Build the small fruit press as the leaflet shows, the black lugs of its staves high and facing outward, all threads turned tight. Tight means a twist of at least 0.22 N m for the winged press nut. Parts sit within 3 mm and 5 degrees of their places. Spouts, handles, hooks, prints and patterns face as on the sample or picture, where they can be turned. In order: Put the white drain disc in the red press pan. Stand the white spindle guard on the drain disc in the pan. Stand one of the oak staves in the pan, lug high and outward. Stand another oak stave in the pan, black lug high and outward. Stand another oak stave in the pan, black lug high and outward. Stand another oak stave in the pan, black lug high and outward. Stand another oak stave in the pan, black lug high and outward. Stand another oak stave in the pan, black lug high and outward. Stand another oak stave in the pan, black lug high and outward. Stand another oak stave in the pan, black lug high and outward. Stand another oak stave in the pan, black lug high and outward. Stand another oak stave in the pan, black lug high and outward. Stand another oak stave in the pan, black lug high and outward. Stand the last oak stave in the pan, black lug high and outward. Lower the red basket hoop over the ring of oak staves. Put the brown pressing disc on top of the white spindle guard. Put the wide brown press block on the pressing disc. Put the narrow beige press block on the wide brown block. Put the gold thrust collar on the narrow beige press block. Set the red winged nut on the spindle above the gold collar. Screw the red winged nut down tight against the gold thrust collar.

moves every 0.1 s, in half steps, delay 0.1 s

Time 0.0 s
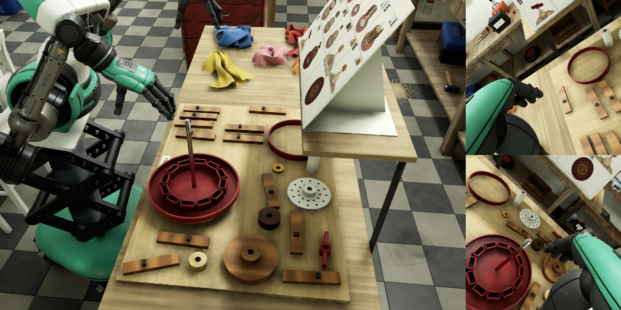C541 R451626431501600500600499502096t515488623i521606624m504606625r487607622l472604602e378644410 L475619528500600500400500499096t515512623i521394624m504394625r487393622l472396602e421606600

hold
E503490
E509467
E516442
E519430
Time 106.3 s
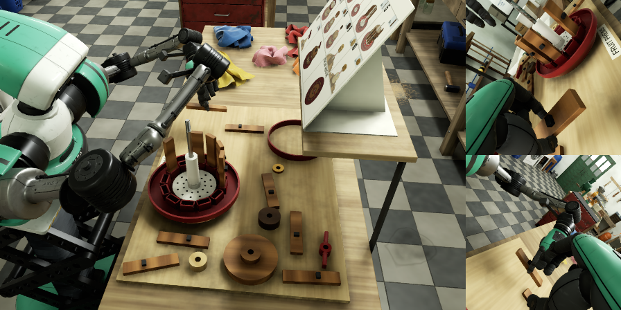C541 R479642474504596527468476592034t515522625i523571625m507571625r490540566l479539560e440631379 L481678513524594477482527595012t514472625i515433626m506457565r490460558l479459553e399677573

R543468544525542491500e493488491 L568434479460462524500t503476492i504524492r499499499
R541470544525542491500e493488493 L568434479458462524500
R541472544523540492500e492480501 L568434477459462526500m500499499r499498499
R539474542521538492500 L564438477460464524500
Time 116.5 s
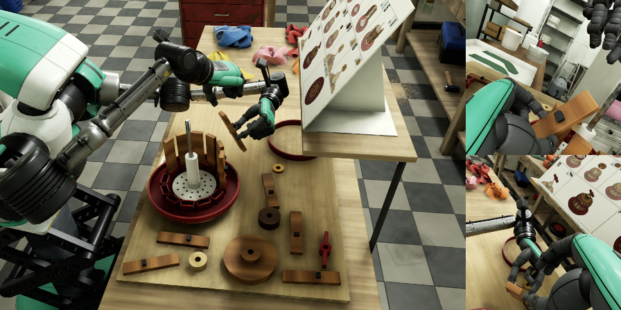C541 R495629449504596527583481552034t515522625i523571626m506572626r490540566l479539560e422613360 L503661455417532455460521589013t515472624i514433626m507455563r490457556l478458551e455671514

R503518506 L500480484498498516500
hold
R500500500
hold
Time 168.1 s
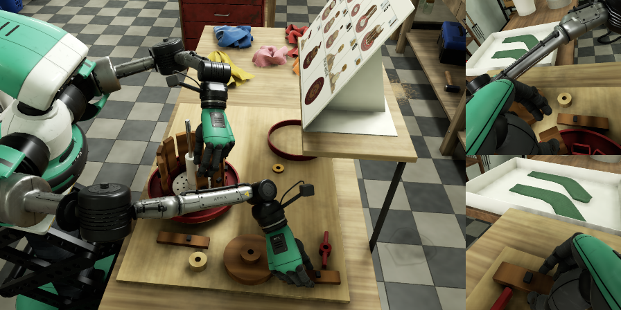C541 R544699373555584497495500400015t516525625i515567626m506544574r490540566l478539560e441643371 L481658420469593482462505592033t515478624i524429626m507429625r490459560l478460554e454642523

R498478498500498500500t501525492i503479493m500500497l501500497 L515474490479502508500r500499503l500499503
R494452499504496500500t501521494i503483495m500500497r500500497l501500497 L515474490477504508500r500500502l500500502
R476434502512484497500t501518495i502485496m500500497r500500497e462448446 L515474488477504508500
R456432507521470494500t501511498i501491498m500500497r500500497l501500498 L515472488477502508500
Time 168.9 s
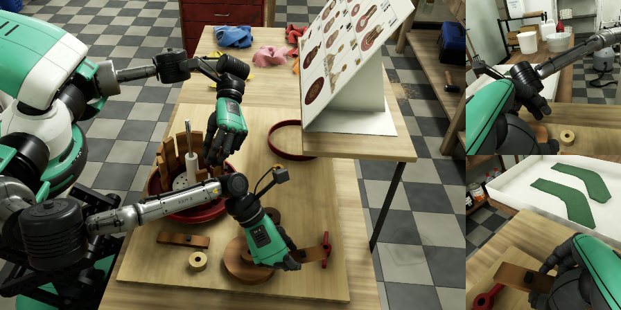C541 R532682376555579528522518404013t515527625i515567625m507544567r491540560l479539554e424632348 L487647415458580457465529589034t515478624i523429626m507428625r490459566l478461559e456650520

R433446513535450490500t502521494i503480494m500500497 L517476488475502509500
R435444513535450490500t502523493i503478493m500501498r499501498l500501499 L515476488475504509500
R435448513533450491500l500501499 L515474488477504508500
R437450511533450491500m500501499r499501499 L515474488477504508500e502512482
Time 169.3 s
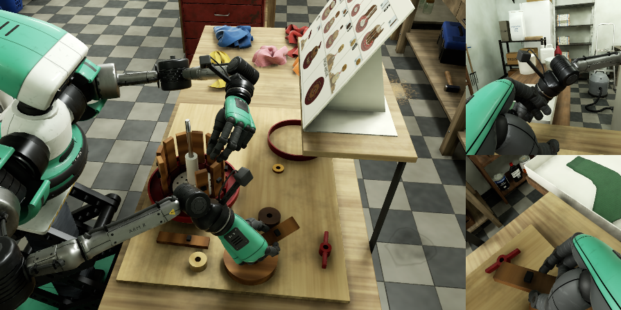C541 R518671380545564562554536424013t516528624i515567625m507544563r490541557l479540552e406637332 L491641412452569445464542584034t515478624i523429626m507428625r490459566l478461559e457654516

R437448513535450490500i504478492r500502499l500501499 L515476488477502508500
R437446513535450490500 L515478488477502508500
R437446515535450490500 L513478489479502506500
R439448514535450490500 L511482489481502506500
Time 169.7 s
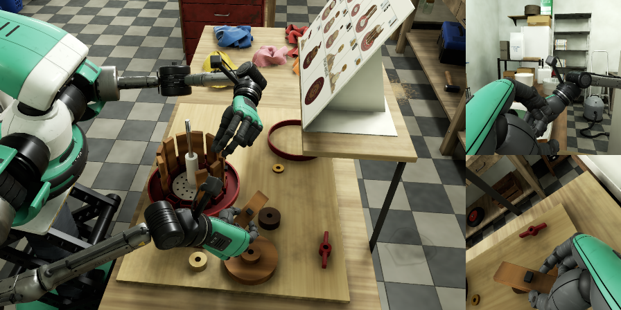C541 R504660383522544587578546457013t516528624i515566625m507545563r490543556l478542551e394644325 L494636409447556436463553576034t515478624i523429626m507428625r490459566l478461559e457657512

R441450514533452491500e485510493 L505488487484502506500
R445454514531456491500 L498496484490502505500
R455460511525464491500 L493502487
R467472507519472494500 L489506489498500500500
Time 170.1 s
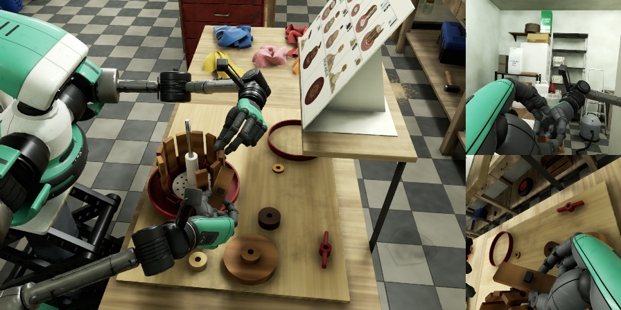C541 R491649387493523597589546495013t516527624i515566625m507545563r490543556l478542551e390647324 L495633406444546431462560571034t515478624i523429626m507428625r490459566l478461559e457660507

R482484504512484497500t502519494i502481494 L493504493
R494494503t502512497i501488497
Rt502510498i502490498
hold
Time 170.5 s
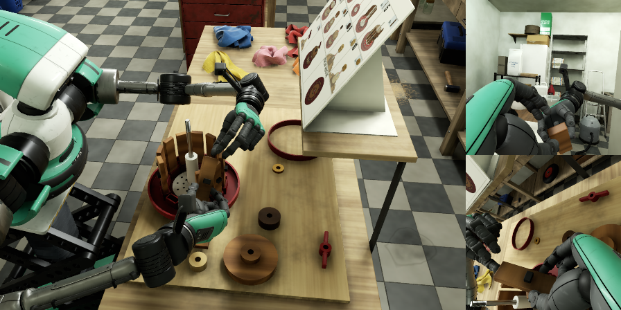C541 R486645388481514597590543511014t516527624i515567625m507545563r490543556l478542551e390648324 L494634404444546431462560570034t515478624i523429626m507428625r490459566l478461559e457661507

hold
Rt500511497i501489497
L496502498t500495500i500505500m500505500
L489506491498498502500
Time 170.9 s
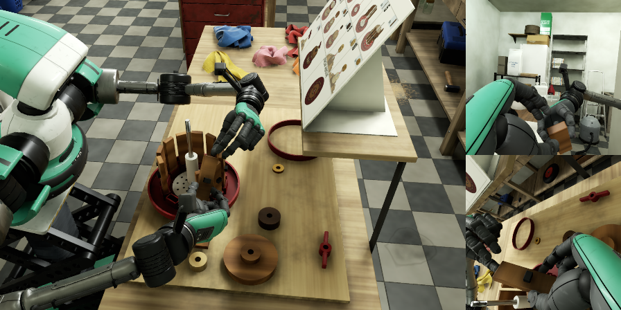C541 R486645388481514597589543511014t516527625i516567625m507545563r490543556l478542551e391648324 L494634404444546431462560570034t515478624i523429626m507428625r490459566l478461559e457661507

L482512484i500506500m500506500
L482514480t500496500i500506500m500506500
L484512480t500496500i500506500m500506500
L486510483i500506500m500506500
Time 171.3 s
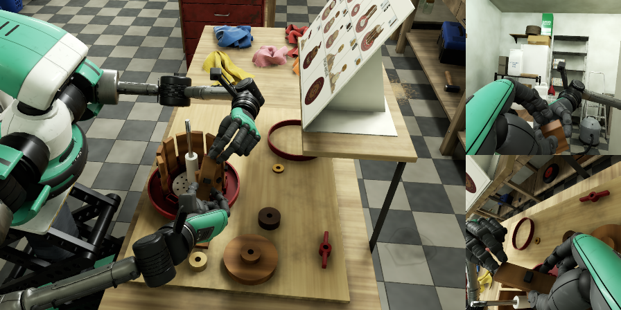C541 R486645388481514597589543511014t516527624i515567625m507545563r490543556l478542551e391648324 L491636402444545430461561569022t515473624i523436626m507435626r490459566l478461559e457663507

L491506491t500496500i500506500m500506500
L496502496t500496500i500506500m500506500
Lt500496500i500506500m500506500
Lt500501500i500503500m500506500
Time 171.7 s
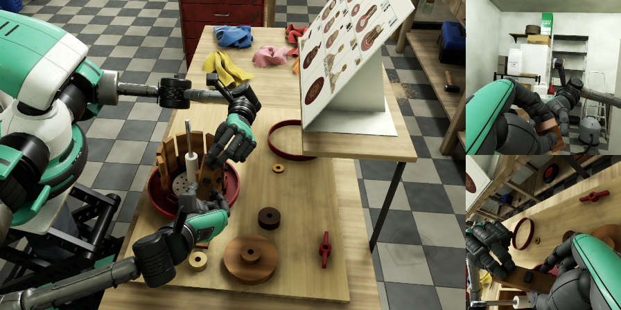C541 R486645388481514597589543511014t516527624i515567625m507545563r490543556l478542551e391648324 L489637399444545430461561569011t515468624i524443626m507442626r490459566l478461559e457665507

Lt500495499i500503499m499502499
Lt501488497i499504498m499503497r500500498l501499498
Lt502481494i499506497m499505496r500500497
Li498507497m500507496l501499497
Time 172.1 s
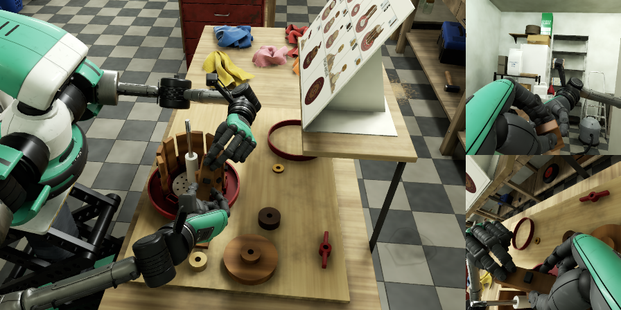C541 R486645388481514597589543511014t515527624i515567625m507545563r490543556l478542551e391648324 L489637399444545430461561569008t515468625i524445626m506445626r490459565l479461559e457665507

Rt502510497 Li498509496m500509496r500500497
Rt501505499i501495499 Lm499509496r500500497l500500498
Rt499500500i500501500 Li498510497l500500498
Rt500499500 Li498509497r500500497l500500498
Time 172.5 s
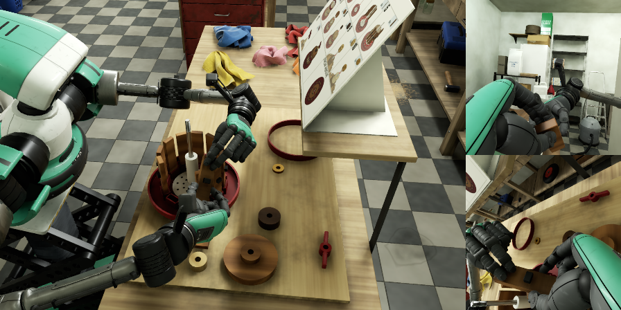C541 R486645388481514597589543511015t516526624i515567625m507545563r490543556l478542551e391648324 L489637399444545430461561569007t515467624i524445625m507445625r490459561l479460556e457665507

Rt500499500i500502500
R503494490t500498500 Lr500499497l500499498
R509486471t500497500i500502500
R508488461495494492500t500492500i500508500m500499504r500498504l500499503 L498500502502500498500
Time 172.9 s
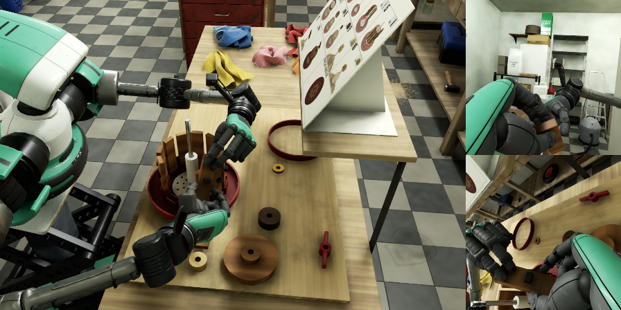C541 R486645387481514597589543511018t515525624i515570625m507545563r490543556l478542551e391648324 L489637399444545430461561569007t515467624i524445626m506445625r490459559l479460554e457665507

R501502468486482481500t500487500i500513500m500498507r500499504 L496502504506502497500r499499498l500499498
R491516487479472470500t500484500i500516500m500499508r500498507l501498506 L491504509510506495500
R480526504476468464500t500482500i500517500m500500507 L489506511511508493500
R473532515476466462500t500484500i500515500r500500504l500500503 L487508513515508490500
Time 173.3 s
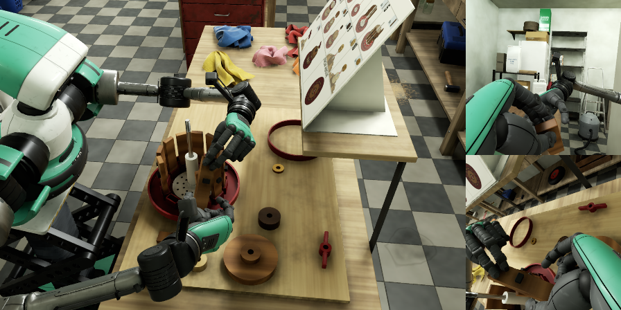C541 R486645381473525593593534518035t515513625i515582626m507543569r490541560l478540554e394648325 L488638400444548433464559572007t515467624i524445626m506445625r490458556l478459551e457663507

R472536517476466462500m499500503r500500502l500500502 L484508516519510488500
R472536517474466462500r500500502l500500502 L482510518521512488500
R472534517474466462500m500500501e500496500 L482512520521512488500e503468506
R470534517474464462500e494494499 L482514520523512486500
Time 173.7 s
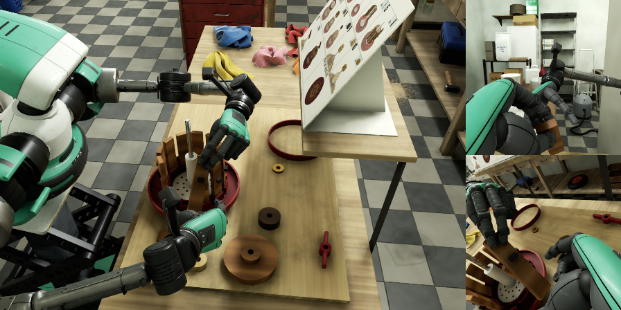C541 R480653383462549578592513536058t515497625i515597626m506544574r490541564l478539558e395649325 L485640404444560443473552581007t515467624i524445626m506445625r490458556l478458551e457659508

R468534519474464462500r500499501 L482512520523514486500
R468536519476466462500 L480512518523514486500
R470536517476466462500 L480510516523514486500
R468536517476466460500 L480512516523514488500
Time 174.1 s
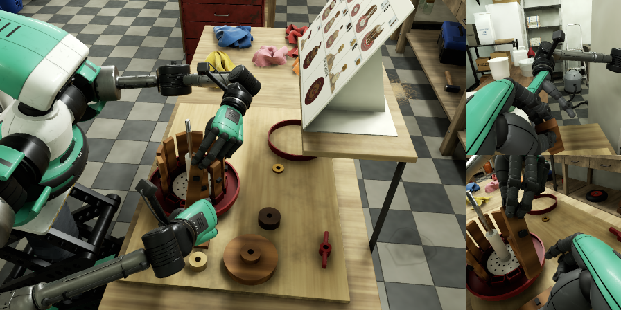C541 R474662386462573557582498557059t515497625i515597626m506544574r490540566l478539559e394648325 L482644408446574459486540591007t515467624i524445626m506445625r490458556l478458551e458653508

R468534519474466461500 L480514518523512488500
R468536519474466462500 L480514518523512486500
R466536520476466462500 L480512518523514486500
R466538518476466462500 L480514518523514486500
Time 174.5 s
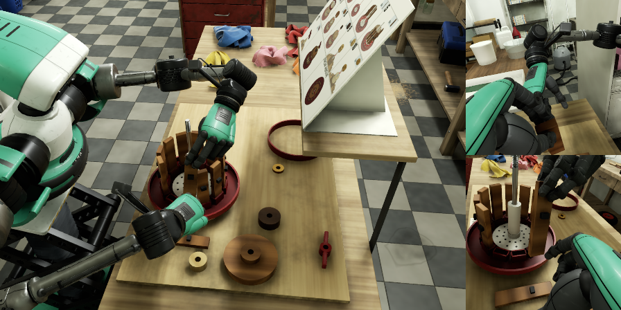C541 R468670389474590534563490577059t515497625i515597626m506544574r490540566l478539559e391649324 L478647412451584477497525597007t515467624i524445626m506445625r490458556l478458551e457648508

R466538518474466462500 L480514516523512488500t501484495m500507497r500499500e496472496
R466538518474466462500 L480514516521512488500
R464538518476466462500 L482514516519512488500
R464540518476466464500 L485520514517510490500
